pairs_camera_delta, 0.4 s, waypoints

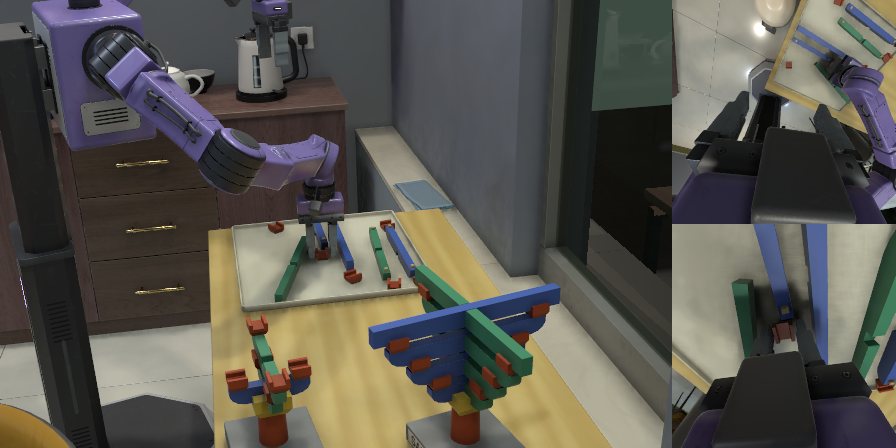R -30 56 1807, 4 92 39, 99 -8 9, 34. L -137 -363 1837, 4 92 39, 41 34 -85, 94. Base. Camera 772, -4 -92 -39

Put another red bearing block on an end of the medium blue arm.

R: position x=+0 y=+2 z=+1 rotation rx=+0.0 ry=+0.0 rz=-0.1 | L: position x=+0 y=+0 z=+0 | base forward=+0 left=+0 turn_left=+0.0
